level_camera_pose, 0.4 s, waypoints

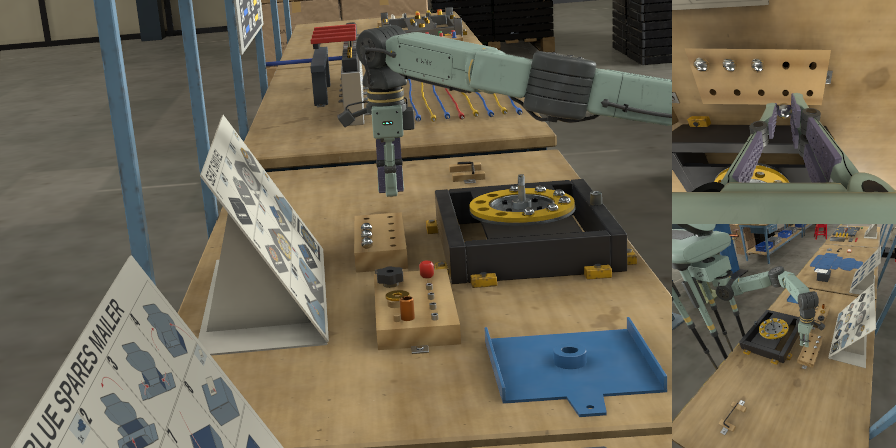R 55 506 1860, -1 100 0, 1 0 100, 17. Base. Camera 614, -3 29 96, 100 9 0
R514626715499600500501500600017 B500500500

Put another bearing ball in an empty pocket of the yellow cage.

R547623712500600500501500600000
